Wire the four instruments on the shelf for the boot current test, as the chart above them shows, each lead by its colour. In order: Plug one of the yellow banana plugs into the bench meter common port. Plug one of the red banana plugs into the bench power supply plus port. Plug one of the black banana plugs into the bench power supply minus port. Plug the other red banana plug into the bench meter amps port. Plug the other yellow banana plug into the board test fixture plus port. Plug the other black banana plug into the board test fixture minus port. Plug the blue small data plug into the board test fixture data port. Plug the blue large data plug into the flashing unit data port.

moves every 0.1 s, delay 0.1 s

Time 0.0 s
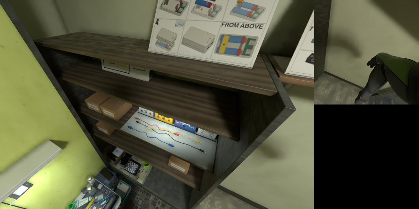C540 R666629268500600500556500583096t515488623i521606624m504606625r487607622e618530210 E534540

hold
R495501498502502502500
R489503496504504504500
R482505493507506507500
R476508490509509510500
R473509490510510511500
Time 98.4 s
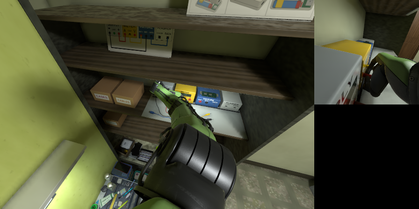C545 R538652417531587537593480468000t516537606i519558608m506545563r490543556e526599341 E437545

Rt504511494i502488493
Rt501504498i500496498
Rt499499500i499500500
Rt498498500i496502499
Rt499496502i499503500
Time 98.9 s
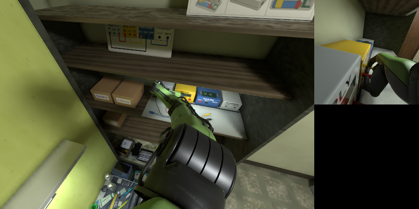C545 R538652417531587537593480468000t517537606i521558609m506545563r490543556e526599341 E437545

R500500499t499495502i499504500
Rt500492500i498508499m500499505r500498504
Rt501494499i498506499m500498507r500497506
Rm500498508r500498508
Rt501499500m500500506
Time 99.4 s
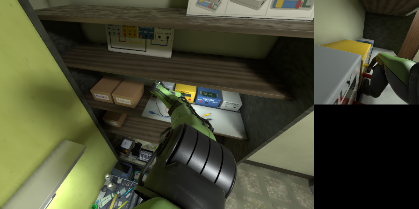C545 R538652417532587537593480468011t516528606i518566608m507543567r490541559e526600341 E437545

R500499500500500500500m500501504r500500504
R500496499499500499500
R499493497498500499500
R497488493497501497500m500500501
R496485491498501496500
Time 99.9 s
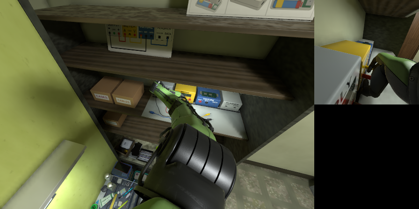C545 R538650416533588535592478468013t517527606i518567608m506544573r490540566e526599341 E437545

R491486492504499497500
R485489494510498498500t500499500
R482495493514497501500
R480500492516496502500
R479503488515495504500
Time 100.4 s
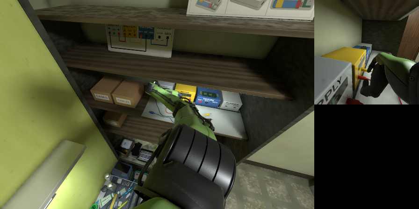C545 R532644413535582546592479468013t517527606i518567608m506543574r490540566e531601339 E437545

R480504486514495505500
R484504487511496505500
R488503490508497504500
R493501495504499503500
hold
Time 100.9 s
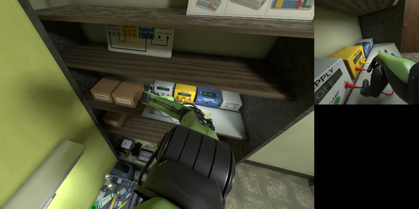C545 R522646407524571566596494472014t517527606i518567608m506543574r490540566e538604334 E437545

hold
hold
hold
B500500492
B500500478
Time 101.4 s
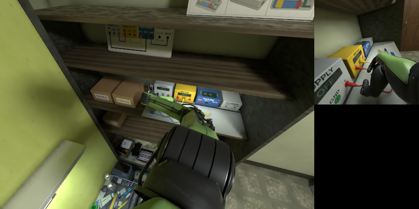C545 R522646407524570567596495472014t517527606i518567608m506543574r490540566e538605334 E437545

R501500500 B500500462
R502500500500500500500 B500500448
R502500500 B500500438
B500500432
R501500499 B500500430
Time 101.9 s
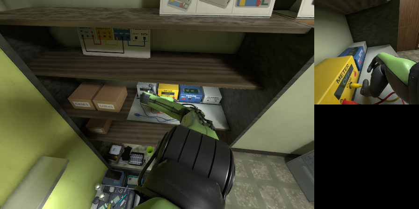C545 R522646407524570567596495472014t517527606i518567608m506543574r490540566e538605334 E437545

R500500499 B500500431
B500500437
B500500445
B500500457
B500500471
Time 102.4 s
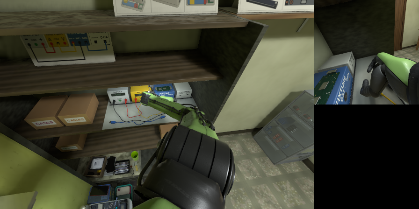C545 R522646407524570567596495472014t517527606i518567608m506543574r490540566e538605334 E437545

R498499499 B500500487
hold
hold
hold
hold
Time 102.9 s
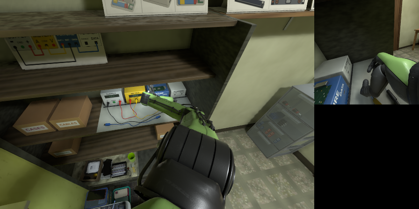C545 R522646407524570567596495472014t517527606i518567608m506543574r490540566e538605334 E437545

hold
R500498500
R499493500e500493500
R499484500e500485500
R500477499e500479500
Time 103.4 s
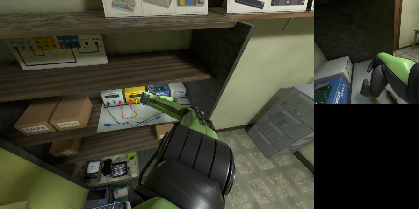C545 R521645407524570567596495472014t517527606i518567608m506543574r490540566e538605334 E437545

R501474499e501477501
R501476499e501477500
R500480500e500479500
R500487500e500484499
hold
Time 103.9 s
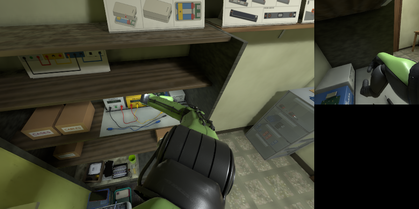C545 R521646407524570567596495472014t517527606i518567608m506543574r490540566e538605334 E437545

hold
hold
hold
hold
R493506500496501502500
R485513499492502504500
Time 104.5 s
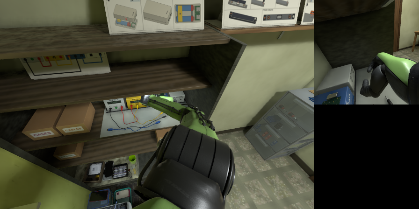C545 R522646407524570567596495472014t517527606i518567608m506543574r490540566e538605334 E437545

R478518498489503506500
R474521496486504506500
R472522494484503506500
R473521492484502505500
R478518491487501504500
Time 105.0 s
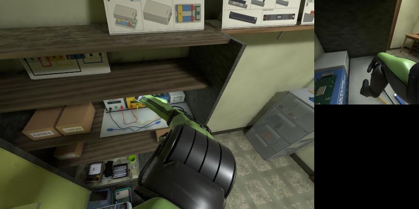C545 R510656405519586548594497467014t517527606i518567608m506543574r490540566e522609334 E437545

R484514492490500503500
R490509495494500502500
R495505497497500501500
hold
R499500500
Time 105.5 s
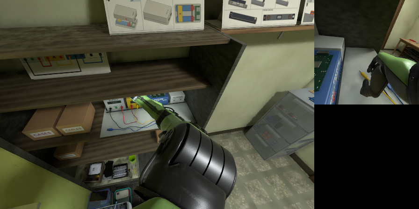C545 R502664401516593533594496467014t517527606i518567608m506543574r490540566e512610334 E437545

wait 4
R501500500
hold
hold
hold
R506504500500500499500t500499500i499501500
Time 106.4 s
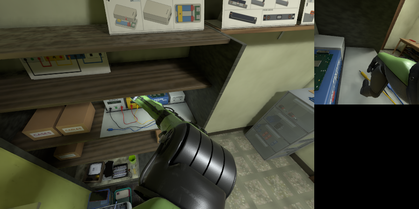C545 R502664401515593533594496467014t517527606i518567608m506543574r490540566e512610334 E437545

R512509500500500498500
R515514499i500501500
R514517498501500499500
R509517499
R503515499501500501500
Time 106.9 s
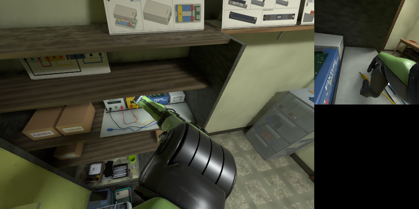C545 R508669400518593533594494467015t517526606i517568608m506543574r490540566e514611333 E437545

R499511499501500502500
R499507500
hold
hold
Rt500505500i500495500
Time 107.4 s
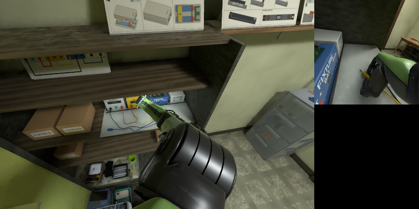C545 R509674401516593534594496467015t517526606i517568608m506543574r490540566e513611333 E437545

R500503500
Ri500495500
Ri501495500
Rt500501500i500495500
Rt500502500i500495500
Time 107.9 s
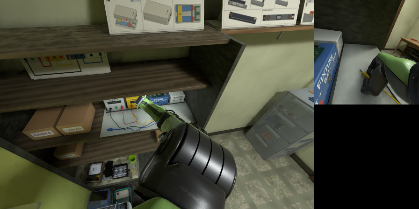C545 R509674401516593534594496467007t517531606i518562608m507543574r490540566e513611333 E437545

Rt500503500i500495500
Rt501504500i501495500
Rt500502500i500497500
Rt501501499i501498498
Rt501503497i501496496m500500497r500500498
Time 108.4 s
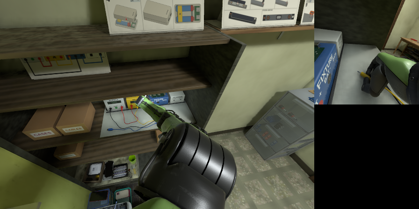C545 R509674401516593534594496467002t517533607i518557609m507543574r490540566e513611333 E437545

Rt501506497i501494496r500500497
Rm500500497
Rt500506497i501493497m500500497r500500497
Rt500507497m500500497r500500497
Rm500500497
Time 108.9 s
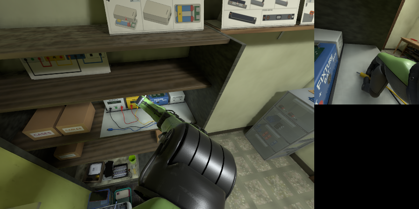C545 R509674401516593534594496467001t518534606i519556607m507544571r490540563e513611333 E437545

Rm500500497r500501497
hold
Rm500500497r500501497
hold
Rm500500497r500501498
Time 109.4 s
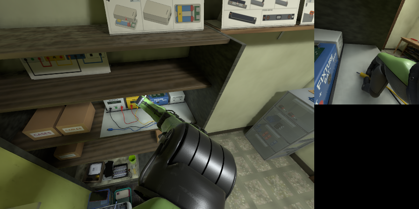C545 R509674401516593534594496467001t517534606i519556608m507544566r490541559e513611333 E437545

hold
hold
Rm500501499r500501499
hold
hold
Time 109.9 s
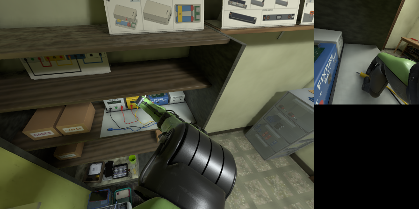C545 R509674401516593534594496467000t517535606i519556608m507544563r489543557e513612333 E437545

hold
hold
hold
hold
hold
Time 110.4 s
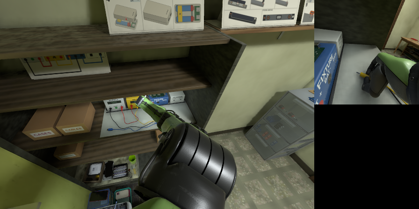C545 R509674401516592535594496467001t517535606i519556608m507545563r489543556e513612333 E437545

hold
hold
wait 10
R500501499t501507497i502492497
R500499498500500499500t501508496i502492496
R500496499499500499500
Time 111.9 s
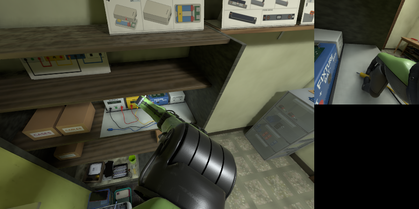C545 R509674401516592535594496467001t517535606i519556608m507545563r489543556e513612332 E437545

R500492500499500499500t501507497i500493496
R500487500500500499500t501504498i500495497
R499482501500500498500t501503499i500496498
R495472509502497499500m500500501r500500501
R491465516504494501500t500503498
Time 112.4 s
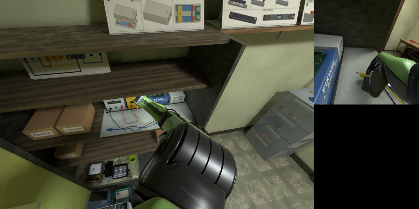C545 R508667401518592534594494467001t518534606i519556608m507545563r489543556e514611333 E437545

R488472513504489502500
R486483508503485502500
R486495502501484501500t500504498m500500501
R486502499500484501500t500503498
R486508496499484501500r500499500
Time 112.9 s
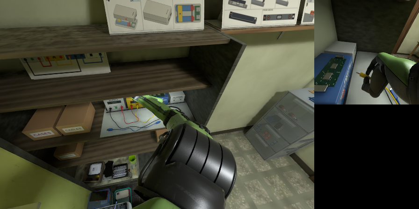C545 R501657406506591542600497491001t517534606i519556608m507545564r489543557e520609334 E437545

R487511494498484501500
R490513493498486500500
R493514492498489500500
R495511493498493501500
R497508496499496501500
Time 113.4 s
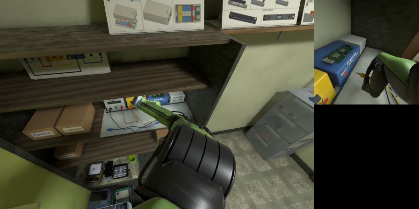C545 R495663403495592539599498516001t517535606i519556608m507545564r489542557e525613330 E437545

R498504498499498500500
R499502499
hold
hold
hold
hold
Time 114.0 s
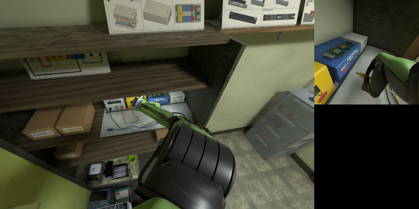C545 R494665402494593537598499519001t517535606i519556608m507545564r489542557e526614329 E437545

R499501505
R498502511499500501500
R498503515498500501500
R497503517498500502500
R497502515499500502500
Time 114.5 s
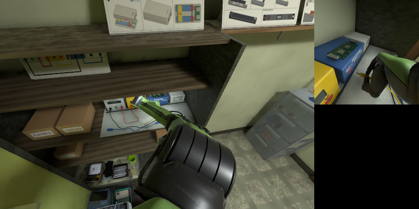C545 R494666407493593535598500519001t517535606i519556608m507545564r489542557e522613330 E437545

R498500512500500502500t501504499i501495497
R499499509t501503499i501496497m500500499r500501500
R499499507500500501500
R499500505i500496498
R499500504m500500501
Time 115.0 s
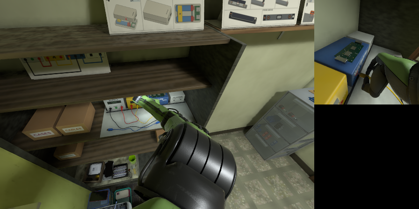C545 R493667413490593535598504518001t517534606i519556608m507545564r489543557e517611333 E437545

Rt501504498i500495497
Rt501505498i501494497m500500499
Rt501506497i501493496r500500499
Rt502507497
Rt502509495i502490494
R499500503500500500500t502514492i503486491
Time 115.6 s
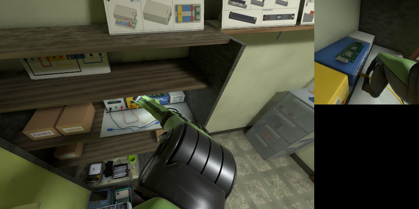C545 R493667413490593535598504519001t517534606i518556608m507545563r489543556e517611333 E437545

R499500504500500501500t502515492
R499500504t502516491i503485490
R499500504
R499499505i503484490
R499499505500500501500
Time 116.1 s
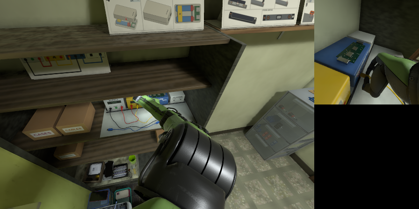C545 R492667414489593534598505518000t517535606i519556608m507545563r489543556e515610334 E437545

R499500506
R499500507
R499500507
R499500507500500501500t505515492
R498500508
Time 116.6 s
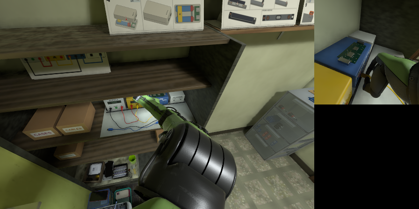C545 R492667416488593534598505518000t515535606i519556609m507545563r489543556e514609335 E437545

R498500508
R499500507500500501500
R499500507
hold
hold
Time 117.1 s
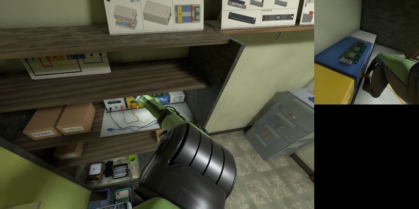C545 R492667417488593534598507518000t516535606i519556609m507545563r489543556e513609336 E437545

R499500506
R499500504
R500499502501499500500
R500499500500499499500
R500499499500500499500
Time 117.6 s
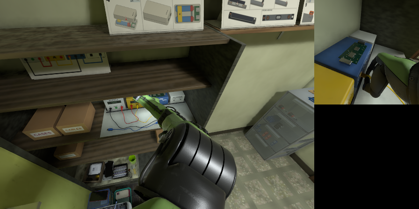C545 R492667416488593535598506519000t516535606i519555609m507545563r489543556e514609335 E437545

R500499498
hold
Rt503513493i503486490
Rt503509496i502490493
Rt503507497i502492495
hold
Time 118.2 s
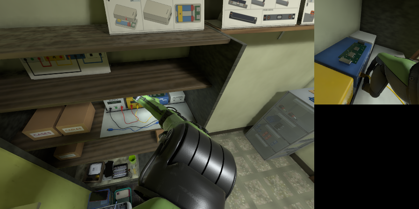C545 R492667415488593535598505518000t518535606i519555609m507545563r489543556e515610334 E437545

Ri501491494
Rt501504498i500495497
Rt499500500i499500500
Rt500498500i500502500
Rt500497500i500503500
Rt500495501i500504500
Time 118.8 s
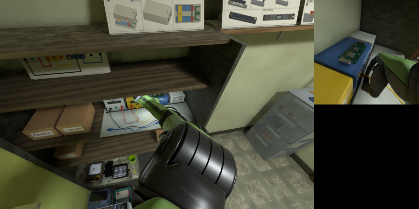C545 R492667415488593535598505518002t518533606i520557609m507545563r489543556e515610334 E437545

Rt500493500i499509499m500499503r500499502
Rt499495500i498509499m500499506r500498506
Rt499498499i498506499m500500507r501497507
Rm500500506r501498506
Rt500501500m500500506r500499504
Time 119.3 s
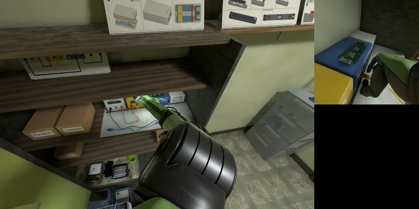C545 R492667415488593535598505518014t517526606i518567608m507544568r490541561e515610334 E437545

R500498499r500500503
R500495497499500499500
R501491495499500497500
R502486492498500496500
R500485489499504497500
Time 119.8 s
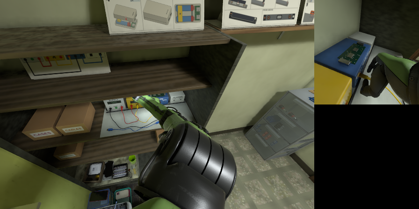C545 R492665414490594534598504518013t517527606i518567608m507544574r490540566e516610334 E437545

R495490488501509501500
R491495488502513504500
R489498489502516505500
R489499489501517505500t500499500i500501500
R489500489501516504500
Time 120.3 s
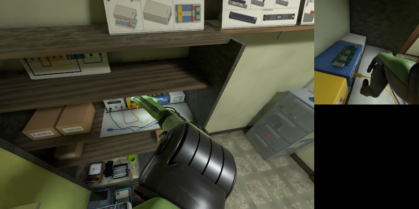C545 R489660408495593537600507497013t517527606i518567608m507544574r490540566e511610334 E437545

R489500488500516503500
R489502486499517503500
R488504485498517502500
R488506484495516501500
R489506483493515499500
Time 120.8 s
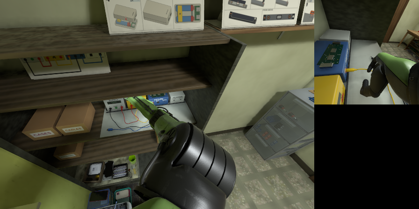C545 R483661401501593537594511469014t517526606i518568608m507544574r490540566e503609334 E437545

R490506481491515498500
R492504481491512497500
R494502484492508498500
R497501490495505498500
R499500495
